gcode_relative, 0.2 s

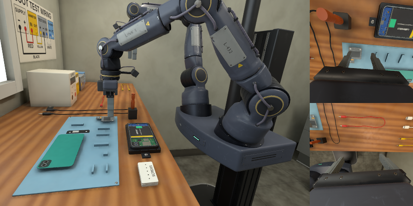R 362 -361 1069, 0 0 -100, 0 -100 0, 110. L 498 -48 873, -1 1 -100, 11 99 0, 59. Camera 550 571 1085, -33 -90 -27, -94 32 7

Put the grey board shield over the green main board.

T2 G91 G1 X11.3 Y-16.7 Z-3.4
